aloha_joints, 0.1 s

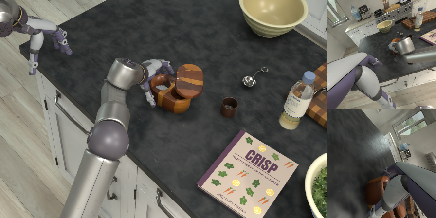R joints -20 47 85 -87 37 58, 715 -112 45, 21 -38 -90, 96 25 12, 106, tips 17 -12 136, 28 112 138, 5 116 138, -18 117 134. L joints -36 12 81 -21 67 33, 460 101 277, -15 -20 -97, -98 12 13, 106, tips 17 12 136, 28 -115 137, 6 -116 138, -18 -116 134. Camera -230 -565 1240, 57 26 -78, 49 -87 7
[-0.622, 0.217, 1.407, -0.373, 1.175, 0.582, 1.00, 0.017, 0.012, 0.136, 0.028, -0.115, 0.137, 0.006, -0.116, 0.138, -0.018, -0.116, 0.134, -0.345, 0.815, 1.480, -1.510, 0.637, 1.019, 1.00, 0.017, -0.012, 0.136, 0.028, 0.112, 0.138, 0.005, 0.116, 0.138, -0.018, 0.117, 0.134]

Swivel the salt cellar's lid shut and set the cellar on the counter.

[-0.622, 0.217, 1.407, -0.372, 1.174, 0.581, 1.00, 0.017, 0.012, 0.136, 0.028, -0.115, 0.137, 0.005, -0.116, 0.138, -0.018, -0.116, 0.134, -0.391, 0.881, 1.403, -1.493, 0.797, 0.956, 1.00, 0.017, -0.012, 0.136, 0.028, 0.115, 0.137, 0.005, 0.116, 0.137, -0.017, 0.116, 0.134]
